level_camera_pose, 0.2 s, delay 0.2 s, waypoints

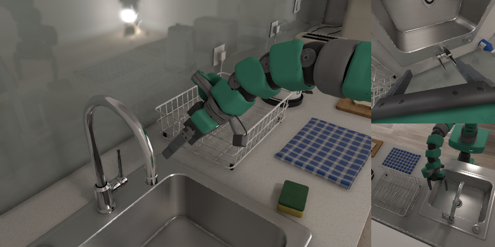R -14 425 573, -63 78 7, -46 -30 -83, 110. Camera 611, 0 53 85, 100 1 0
R496606393437578507454470417110

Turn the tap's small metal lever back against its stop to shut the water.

R497606394438578507453470417110
